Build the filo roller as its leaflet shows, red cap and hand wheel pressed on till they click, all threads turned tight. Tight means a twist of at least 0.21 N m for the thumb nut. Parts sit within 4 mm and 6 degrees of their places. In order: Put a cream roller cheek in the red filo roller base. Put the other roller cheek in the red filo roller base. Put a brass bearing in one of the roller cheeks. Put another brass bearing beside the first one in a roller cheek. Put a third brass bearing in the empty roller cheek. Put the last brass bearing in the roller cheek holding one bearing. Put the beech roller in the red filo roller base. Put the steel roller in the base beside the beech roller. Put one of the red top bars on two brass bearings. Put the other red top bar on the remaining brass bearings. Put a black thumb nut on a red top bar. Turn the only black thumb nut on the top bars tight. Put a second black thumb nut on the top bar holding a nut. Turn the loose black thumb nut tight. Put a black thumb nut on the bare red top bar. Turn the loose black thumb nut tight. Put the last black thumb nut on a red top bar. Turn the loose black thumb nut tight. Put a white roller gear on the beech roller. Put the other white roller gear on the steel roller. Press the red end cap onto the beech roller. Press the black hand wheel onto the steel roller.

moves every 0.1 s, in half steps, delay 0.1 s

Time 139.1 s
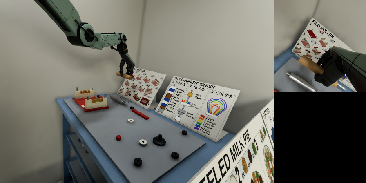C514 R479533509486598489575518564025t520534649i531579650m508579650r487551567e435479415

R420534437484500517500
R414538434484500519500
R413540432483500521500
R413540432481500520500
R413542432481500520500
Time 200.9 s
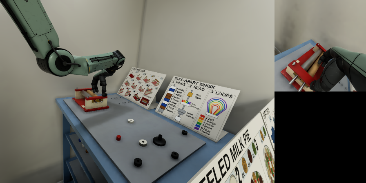C514 R446559466499600499423500564065t525508649i531593650m508592650r487548579e428510379

R504500529t497511499
Rt495507499
Rt495502500
Rt496499500
R498500500
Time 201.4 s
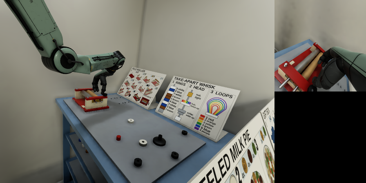C514 R446559471498600499423499564052t522521648i531593650m508592650r487548579e429507383

Rt498499500
R502502502t499499500
hold
R500500500
hold
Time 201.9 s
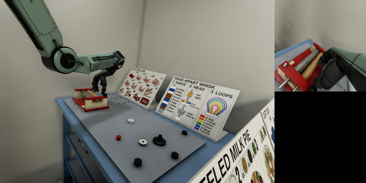C514 R445559471498600499423499564053t520521648i531593650m508592650r487548579e429507383

hold
hold
R517502506t499499500
R533504509
R540504496t498496501
R537502480
